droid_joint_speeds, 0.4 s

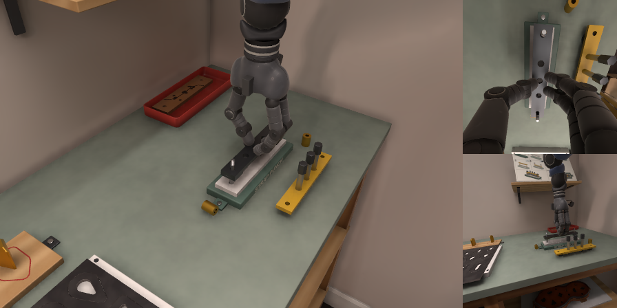R joints 135 35 -130 104 -72 32 -49, 752 -261 944, -2 -1 -100, -94 -34 2, 9, tips 0 -14 176, 15 18 178, -15 18 178. Torso joints 464. Base. Camera 297 172 1403, 60 -50 -62, -61 -79 4

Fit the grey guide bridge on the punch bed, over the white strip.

[-0.05, 0.01, -0.03, 0.04, 0.07, -0.06, 0.05, 1.00, 0.000, -0.020, 0.012, 0.000, 0.016, 0.006, 0.000, 0.016, 0.006, 0.001, 0.000, 0.000, 0.000]
